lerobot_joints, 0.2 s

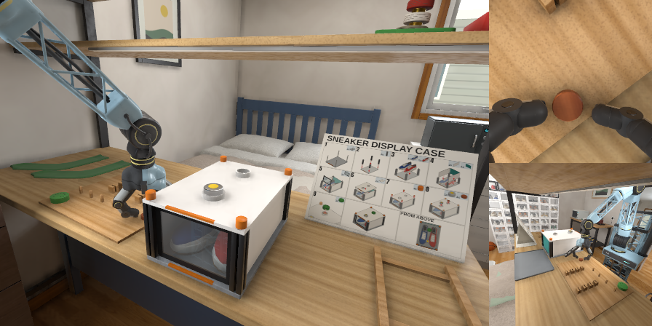R joints -7 12 -23 124 22 39 22, 583 -85 24, 16 12 -98, 60 -80 0, 45, tips 0 -36 158, 30 123 159, 0 32 160, -30 125 156. Torso joints 270. Base. Camera 23 -538 421, 91 26 -31, 29 -96 6
{"j1.pos": -6.7, "j2.pos": 11.7, "j3.pos": -22.7, "j4.pos": 124.4, "j5.pos": 21.9, "j6.pos": 39.4, "j7.pos": 21.7, "grip.pos": 29, "thumb_x.pos": 0.0, "thumb_y.pos": -35.6, "thumb_z.pos": 158.2, "index_x.pos": 30.3, "index_y.pos": 122.7, "index_z.pos": 158.8, "middle_x.pos": 0.0, "middle_y.pos": 32.2, "middle_z.pos": 160.2, "ring_x.pos": -30.3, "ring_y.pos": 125.1, "ring_z.pos": 156.4, "t1.pos": 270.2, "forward.pos": 0.0, "left.pos": 0.0, "turn_left.pos": 0.0}

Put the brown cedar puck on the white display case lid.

{"j1.pos": -6.6, "j2.pos": 11.9, "j3.pos": -22.6, "j4.pos": 124.7, "j5.pos": 22.2, "j6.pos": 39.0, "j7.pos": 21.4, "grip.pos": 29, "thumb_x.pos": 0.0, "thumb_y.pos": -35.2, "thumb_z.pos": 158.2, "index_x.pos": 30.3, "index_y.pos": 125.5, "index_z.pos": 156.1, "middle_x.pos": 0.0, "middle_y.pos": 32.7, "middle_z.pos": 160.4, "ring_x.pos": -30.3, "ring_y.pos": 124.4, "ring_z.pos": 156.3, "t1.pos": 270.3, "forward.pos": 0.0, "left.pos": 0.0, "turn_left.pos": 0.0}
